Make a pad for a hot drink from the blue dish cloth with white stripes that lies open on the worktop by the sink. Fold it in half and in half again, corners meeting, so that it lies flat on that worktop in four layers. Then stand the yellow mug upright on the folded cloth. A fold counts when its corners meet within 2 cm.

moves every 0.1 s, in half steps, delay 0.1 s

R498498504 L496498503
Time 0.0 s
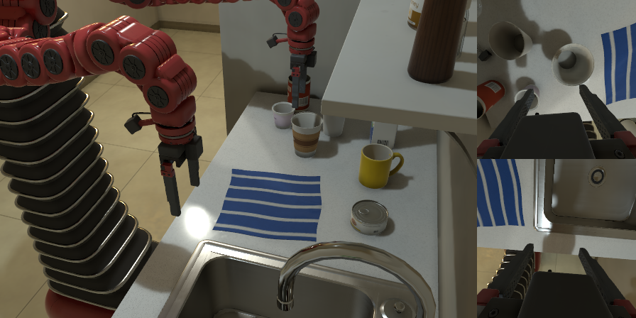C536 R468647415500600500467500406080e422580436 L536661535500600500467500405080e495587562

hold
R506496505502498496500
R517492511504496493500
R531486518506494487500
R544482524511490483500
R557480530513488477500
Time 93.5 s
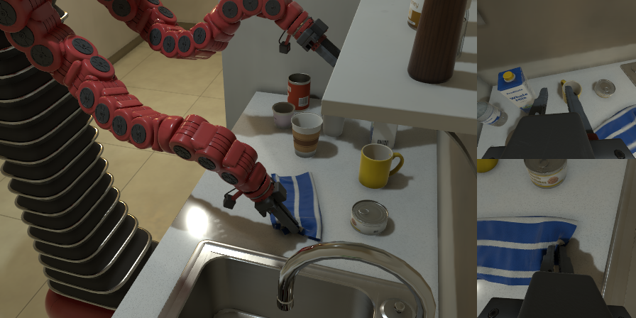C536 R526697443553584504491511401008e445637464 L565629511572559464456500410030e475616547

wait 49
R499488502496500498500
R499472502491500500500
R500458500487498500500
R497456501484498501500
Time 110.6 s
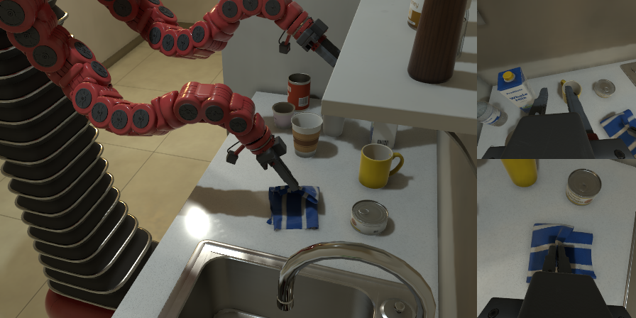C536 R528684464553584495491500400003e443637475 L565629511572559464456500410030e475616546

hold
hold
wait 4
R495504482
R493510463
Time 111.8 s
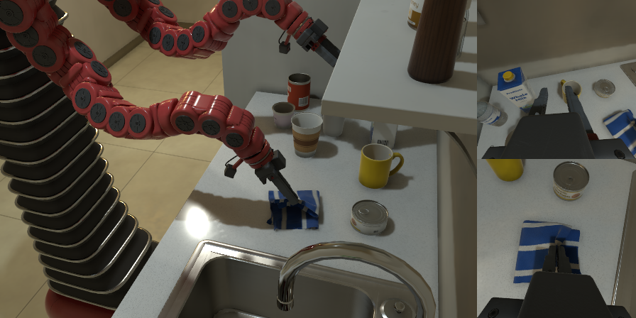C536 R527688455553584495491500400003e442637471 L565629511572559464456500410030e475616546

R494526475499500502500
R495526482
R496518489
R497508496
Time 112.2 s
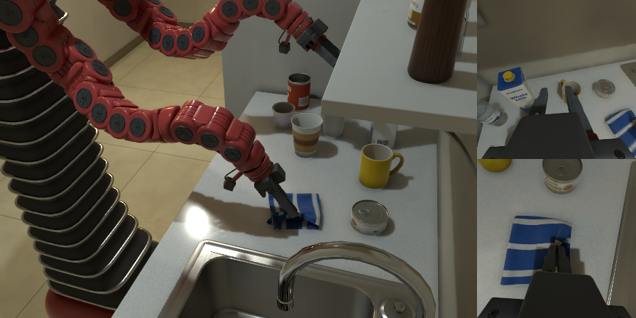C536 R526693450553585495491500400003e442639470 L565629511572559464456500410030e475616546

hold
hold
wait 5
R498500499
R497502496500500500510
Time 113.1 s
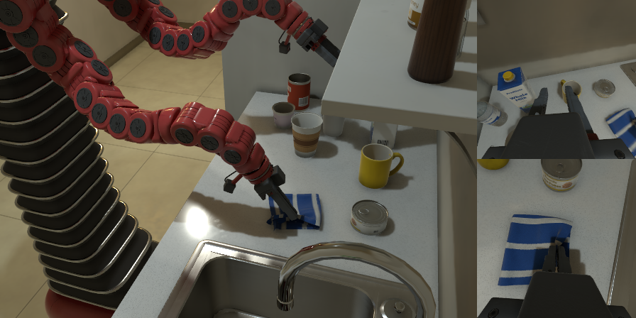C536 R526694450553585495491500400003e442639470 L565629511572559464456500410030e475616546

R495502491500500500507
R494502484500500500519
R495502478
R496500476500500500510
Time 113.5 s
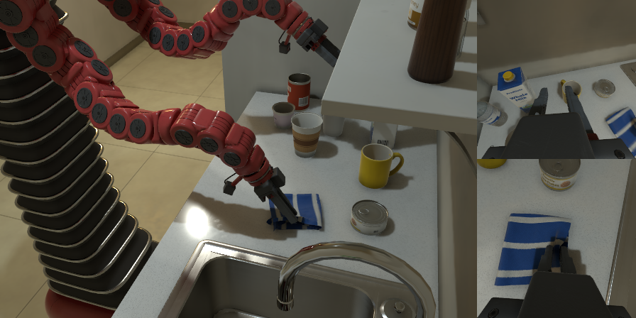C536 R526695448553585495491500400014e442639469 L565629511572559464456500410030e475616546

R496496476
R495488478
R492476485499494497500
R487466496499486497500
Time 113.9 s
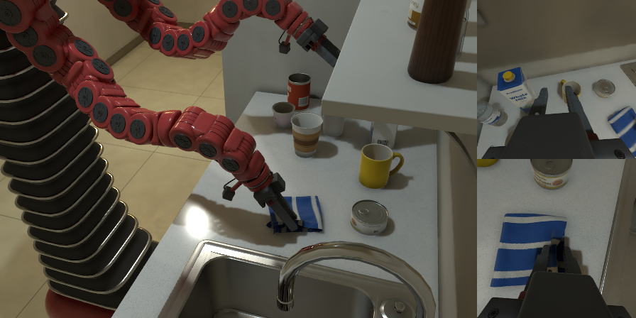C536 R525695444553585496491500400024e443638467 L565629511572559464456500410030e475616546

R480466504500478496500
R474472507501472494500
R471480510502468492500
R468488511502464492500
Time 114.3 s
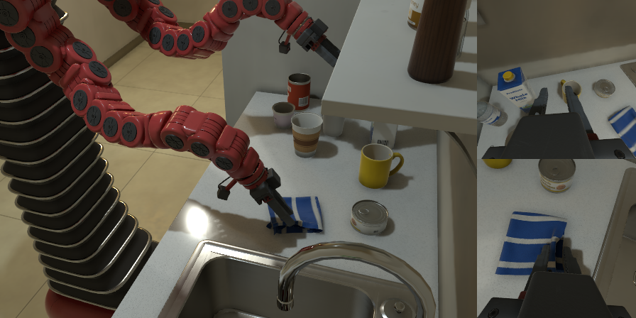C536 R523690444555584501502500400024e439638463 L565629511572559464456500410030e475616546

R467494513502464492500
R472494513502466492500
R476494513501472494500
R480494508502478496500
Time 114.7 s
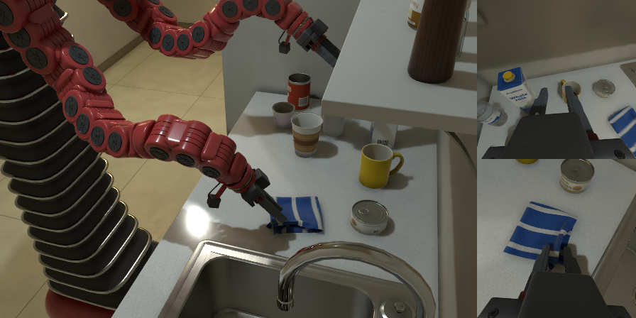C536 R517689446557581513523500403024e433640457 L565629511572559464456500410030e475616547

hold
R494496504501494498500
hold
hold
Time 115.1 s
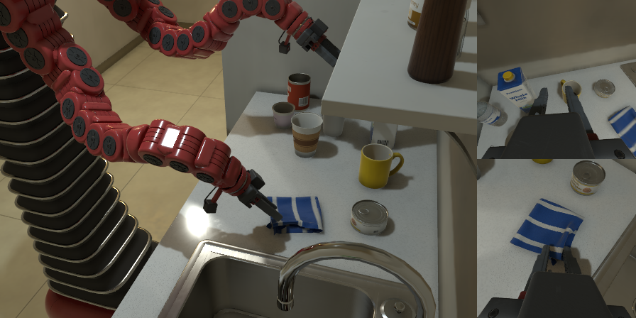C536 R515688447557580519532500405024e431640455 L565629511572559464456500410030e475616546

hold
R496504498502496496500
R494512495504492491500
R490520488507488486500
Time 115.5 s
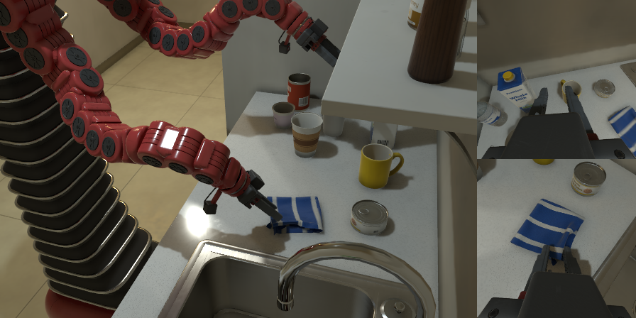C536 R515689447558579521534500406024e431641455 L565629511572559464456500410030e475616546

R488524488507486481500
R488524488505488485500
R492522494503492488500
R496518498
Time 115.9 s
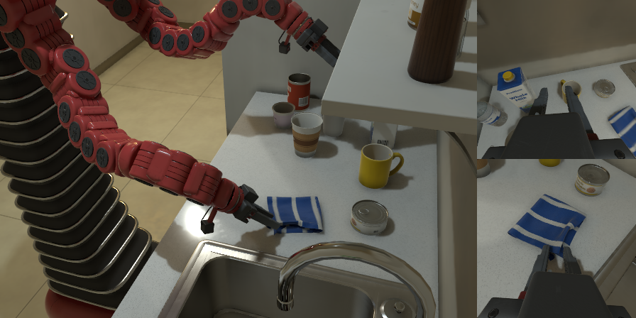C536 R513693444563572529541500409024e427645452 L565629511572559464456500410030e475616546

R497518501501498498500
R496518503
R497514501
hold
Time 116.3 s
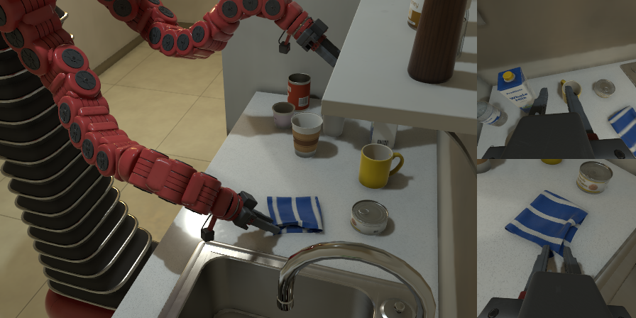C536 R513697444564571530542500409024e427646451 L565629511572559464456500410030e475616546

hold
hold
hold
R497504501500500500492
hold
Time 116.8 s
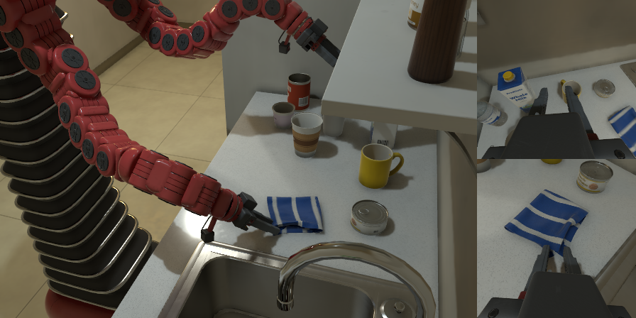C536 R513697444564571530542500409024e427647451 L565629511572559464456500410030e475616547

hold
R497504501499500502503
R497504501499500502497
hold
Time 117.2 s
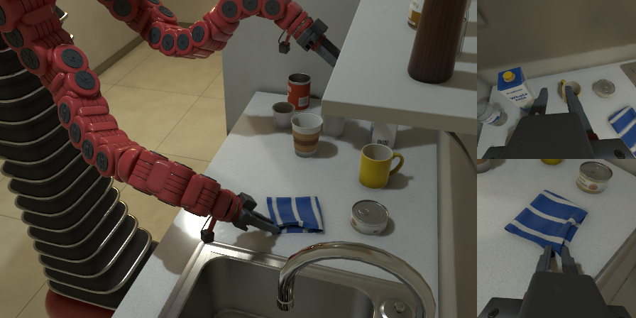C536 R513697444565570530542500409019e427647451 L565628511572559464456500410030e475616547

R497504501
hold
R498504499499500502496
hold
